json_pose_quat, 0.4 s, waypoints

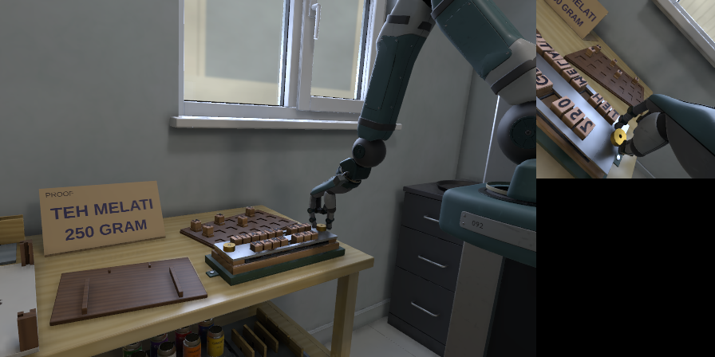R 94 -428 70, 0 1 -100, 4 -100 -1, 4, tips 3 34 125, 28 60 126, 7 44 70. Base. Camera 724 213 365, -56 -80 -20, -82 56 5
{"arm": {"position": [0.094, -0.428, 0.070], "rotation": [0.003, -1.000, -0.022, 0.000], "gripper": 0.004, "thumb": [0.003, 0.034, 0.125], "index": [0.028, 0.060, 0.126], "middle": [0.007, 0.044, 0.070]}, "base": [0.000, 0.000, 0.000]}

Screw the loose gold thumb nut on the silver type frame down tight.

{"arm": {"position": [0.093, -0.428, 0.070], "rotation": [0.004, -1.000, -0.022, -0.001], "gripper": 0.000, "thumb": [0.019, 0.041, 0.122], "index": [0.018, 0.052, 0.122]}}
